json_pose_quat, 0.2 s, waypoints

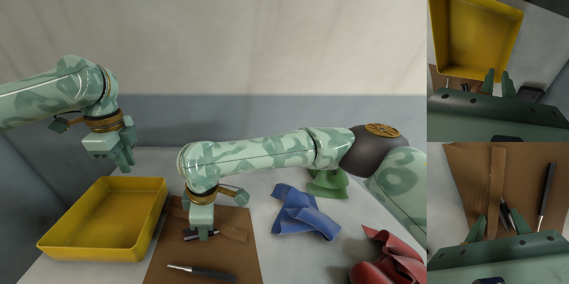R 434 24 864, 1 0 -100, -100 1 -1, 55. L 519 230 990, 8 1 -100, 100 0 8, 17. Base. Head 0 32. Camera 226 0 1244, 85 0 -52, 0 -100 0
{"right": {"position": [0.434, 0.024, 0.864], "rotation": [0.004, -0.705, 0.709, -0.002], "gripper": 0.055}, "left": {"position": [0.519, 0.230, 0.990], "rotation": [0.026, 0.705, 0.708, 0.032], "gripper": 0.017}, "base": [0.000, 0.000, 0.000], "head": [0.000, 0.551]}

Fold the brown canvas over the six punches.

{"right": {"position": [0.434, 0.024, 0.870]}, "head": [-0.002, 0.551]}
